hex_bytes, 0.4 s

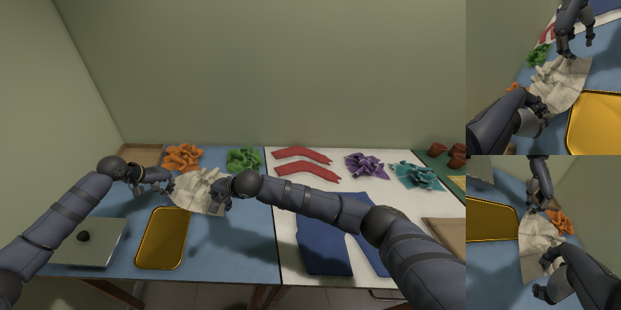R -39 583 373, 1 100 0, -66 0 75, 40, tips 15 19 124, 24 74 125, 6 75 125, -10 40 66, -21 39 60. L -248 582 419, 0 100 0, -71 0 -70, 0, tips 16 -44 122, 23 -57 125, 5 -54 124, -10 -43 55, -22 -42 51. Base. Head 0 43. Camera 634, 0 68 73, 100 0 0

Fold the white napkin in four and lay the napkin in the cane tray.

86F89F9298048017E694C800800800800800800800800800800800800800800800800800800800800800FFF800800800800800800800800800800800800800800800800800800800800
